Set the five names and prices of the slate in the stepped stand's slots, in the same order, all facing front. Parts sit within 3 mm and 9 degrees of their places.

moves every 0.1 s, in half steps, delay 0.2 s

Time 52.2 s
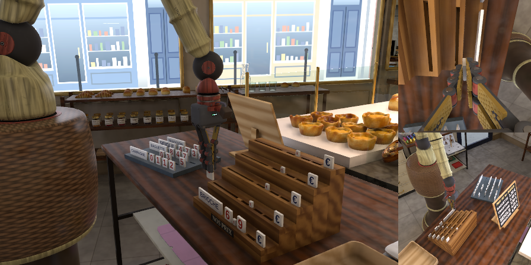C515 R507590474499600501417500444005e452431472

R539496391
R541494391498506498500
R541494391498506500500
R539496391498506500500
R539498395498506500500
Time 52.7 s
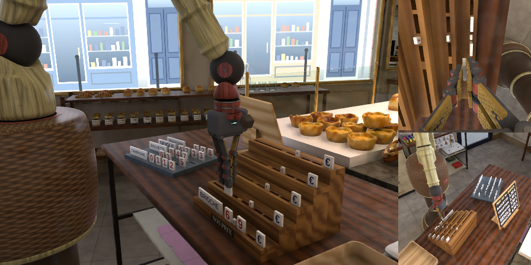C515 R517590446500600501414500449005e456436457

R536502403
R529516424496502498500
R516542453
R506556480498502498500
R498550496
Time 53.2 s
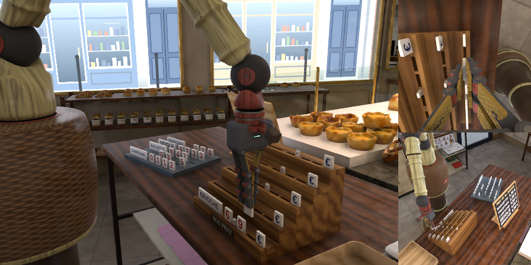C515 R526594424500600501413500451005e461444445

R498530500
R496512502
hold
hold
R498496500
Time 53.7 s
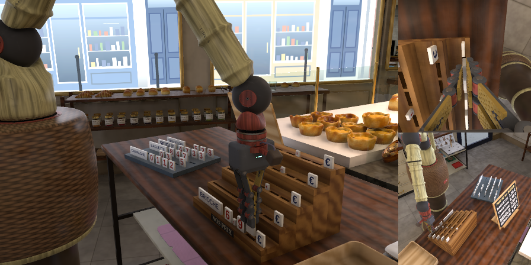C515 R526602424500600500412500452005e464450444

hold
hold
hold
R496496504
hold
R496496502
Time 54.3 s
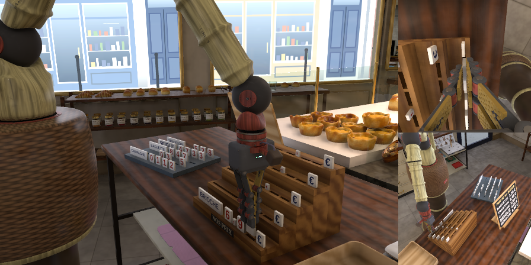C515 R526602423500600500412500452005e464450444

hold
hold
R498498500
R498502500
R498504500
R496506500
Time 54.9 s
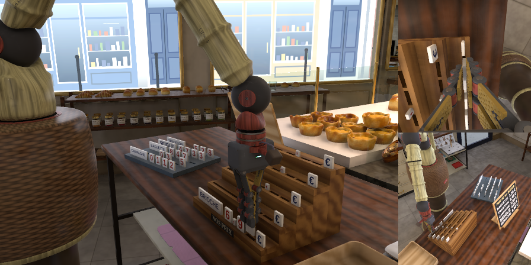C515 R526602424500600500412500452005e464450444

R498506500
R498506500
R498506500
R496506500
R496506502
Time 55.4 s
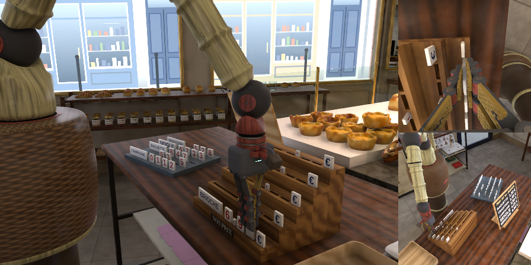C515 R526605424500600500412500452005e465452444

R496506500
R496506502
R496506500
R496504500
hold
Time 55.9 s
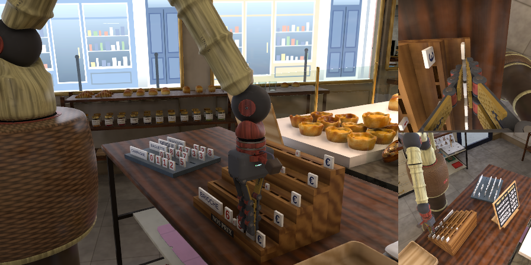C515 R526607424500600500412501452005e466453443

hold
hold
hold
hold
hold
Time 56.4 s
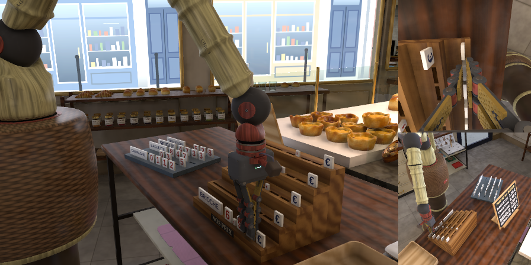C515 R526608424501600501412501452005e466454443

hold
R496496500500500502515
hold
hold
R496496502498500500500
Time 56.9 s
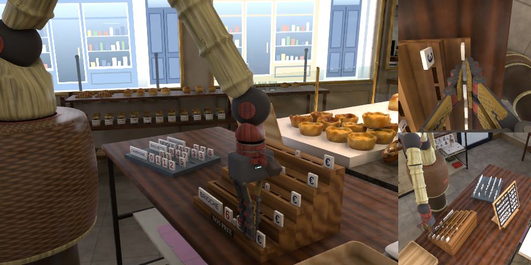C515 R526608424500600501412500452005e466454443

hold
hold
hold
hold
R498490500
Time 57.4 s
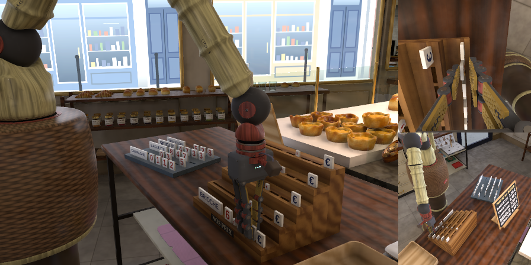C515 R526608424500600500413500452021e466454443

R498476500
R496454504
R493432509
R487430529
R477442558500498500500
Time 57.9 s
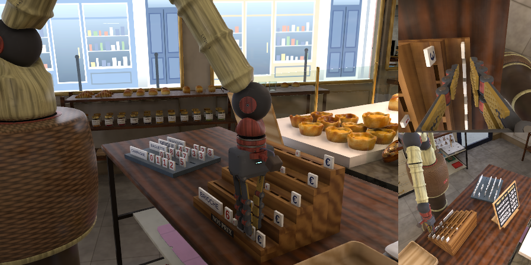C515 R526603424500600500412500452021e463448445

R466464587
R463478603502496500500
R461486607502496500500
R459488609502496500500
R459486607502496500500
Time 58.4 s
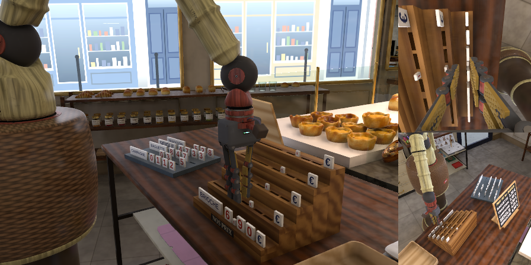C515 R519592442501600500414500450021e457437457

R459486609502496502500
R459488609502496500500
R461486609502496500500
R459488609502496500500
R461490609502496500500
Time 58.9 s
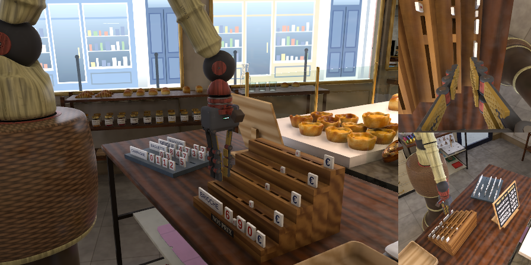C515 R510589470501600500415500447021e452431472

R459494609502494500500
R459498609502494502500
R461502609502494502500
R459506609502496500500
R459510609502496500500
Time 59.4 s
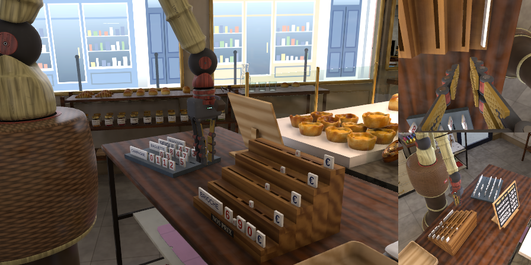C515 R500588497500600499418500443021e447429488

R459510609502494500500
R461510609502494500500
R461508609502494500500
R461508609502494500500
R459510609
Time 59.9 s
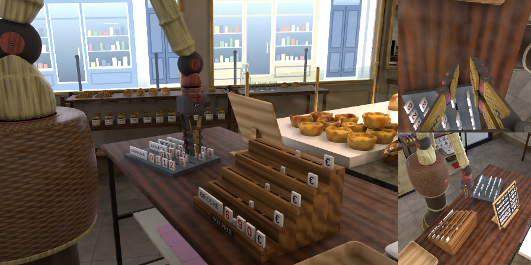C515 R490591524501600499420500440021e442430504

R461510609502496502500
R461510607504494502500
R461510607504494500500
R461508607502496500500
R463508609502496500500
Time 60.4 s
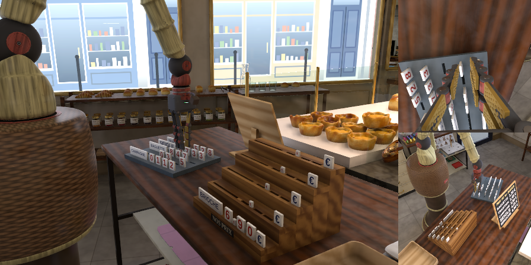C515 R480594552500600499423500436021e437435520

R463508607502496500500
R463510605502496500500
R463508607502496502500
R463508607504496502500
R461510607504496500500
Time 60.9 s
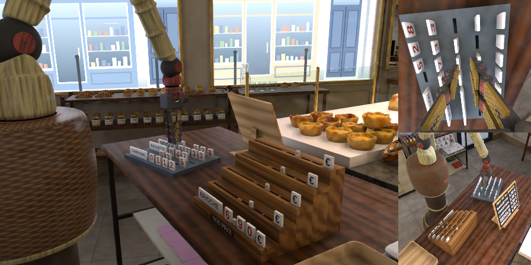C515 R470597579501600499425500434021e431441536

R463510601502496500500
R464512595502496500500
R473514576
R482514551
R490510523
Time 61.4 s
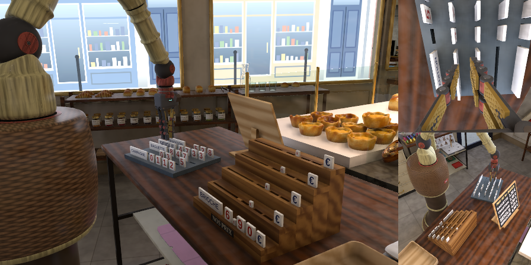C515 R461601606500600499428500431021e426450549

R495502508
hold
hold
hold
hold
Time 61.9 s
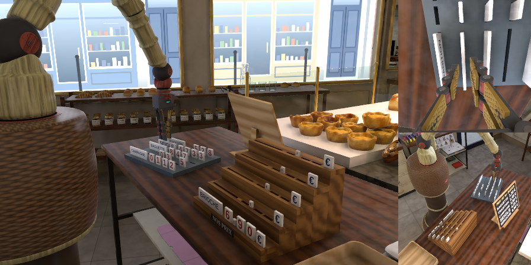C515 R459603611500600500428500431021e425453551

R503496494
R503496494
hold
hold
R500510498
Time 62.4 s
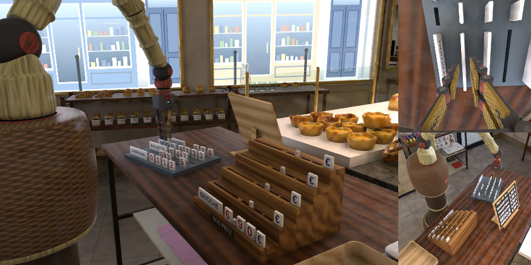C515 R460603610500600500428500431021e425452551

R502524498
R502534496
R502532498
R500520496
R498506496
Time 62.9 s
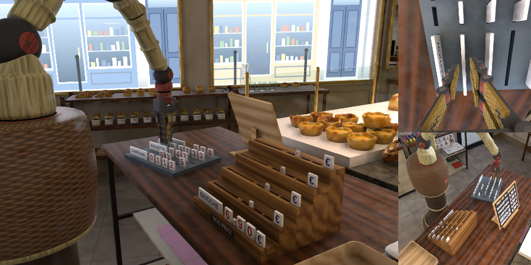C515 R460609611500600500428500431021e427457553

hold
hold
hold
R500496498500500500479
hold
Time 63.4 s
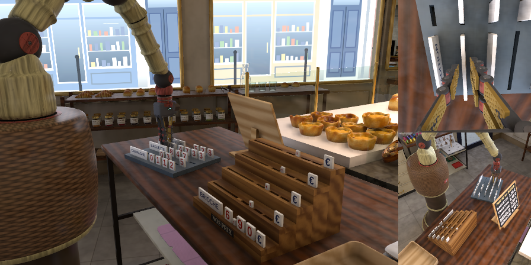C515 R460611610500600500428500431021e427458553

hold
hold
hold
hold
hold
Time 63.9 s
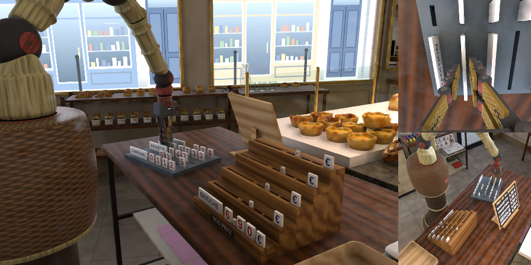C515 R460611610500600500428500431010e427458553

hold
hold
hold
R498490498
R498476498
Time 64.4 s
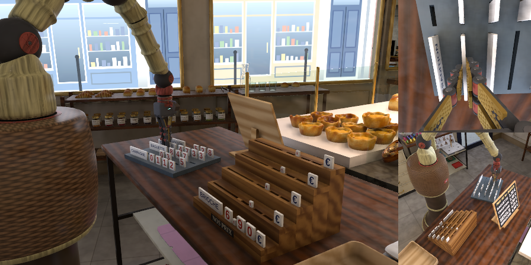C515 R460611610500600500428500431005e427458553

R498452496
R500424496
R503416486
R511424471
R519448443
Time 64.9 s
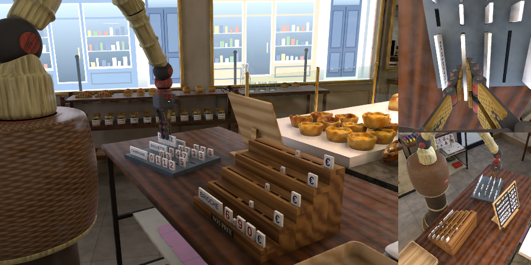C515 R460598610501600501428501431005e425449549

R531468418500502500500
R539482399500504500500
R541486391498506500500
R541486391498506500500
R541486391498506500500
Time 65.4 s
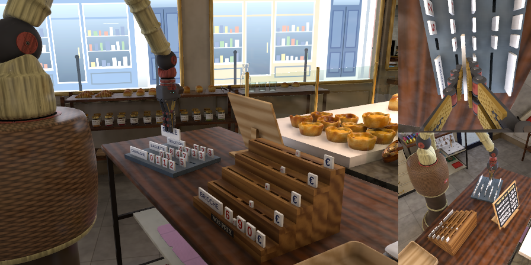C515 R467591593500600501426501432005e427440539

R540486389498506500500
R542484389498506500500
R541484391498506500500
R541486391498506500500
R541486391498506500500
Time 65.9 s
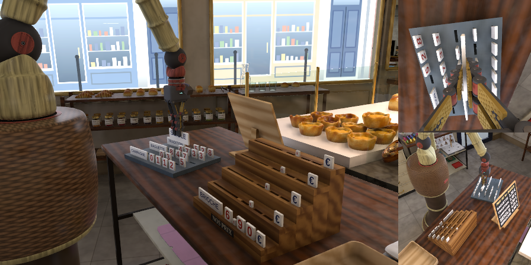C515 R479587563500600501422500437005e434431521

R541486391498506498500
R541486391498508498500
R541486391498508498500
R542486389498506500500
R542486389498506500500
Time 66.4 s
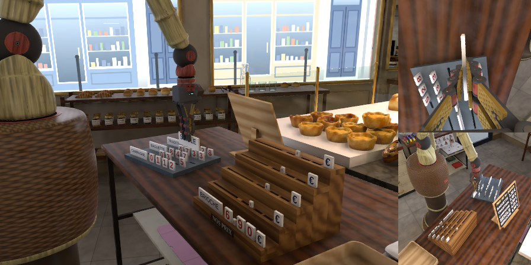C515 R488585539500600501419501441005e438428509

R542486389498506500500
R539486391498506500500
R539488391498506500500
R541494391498508500500
R541502391
